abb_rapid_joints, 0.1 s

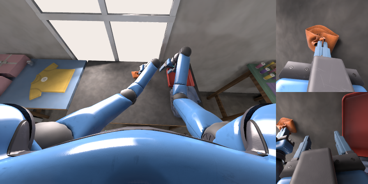R joints 10 34 83 22 -112 3, 630 -233 102, 11 34 -93, -3 -94 -34, 70. L joints -34 45 51 -34 -94 31, 649 -21 53, 32 45 -83, 7 -89 -45, 4. Torso joints 575. Base. Head 0 62. Camera 95 0 722, 47 0 -88, 0 -100 0
T_ROB_R: MoveAbsJ [10.0,34.0,83.2,22.4,-112.2,2.5], vmax, fine, tool0;
T_ROB_R: g_MoveTo 69.7;
T_ROB_L: MoveAbsJ [-34.2,44.6,50.6,-33.7,-93.5,30.8], vmax, fine, tool0;
T_ROB_L: g_MoveTo 3.7;
Set_torso [575.0];
Set_base [0.0,0.0,0.0];
Set_head [-0.1,62.0];

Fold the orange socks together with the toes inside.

T_ROB_L: MoveAbsJ [-34.3,44.8,50.0,-33.7,-93.2,31.0], vmax, fine, tool0;
T_ROB_L: g_MoveTo 0.0;
Set_base [0.0,-0.1,0.0];
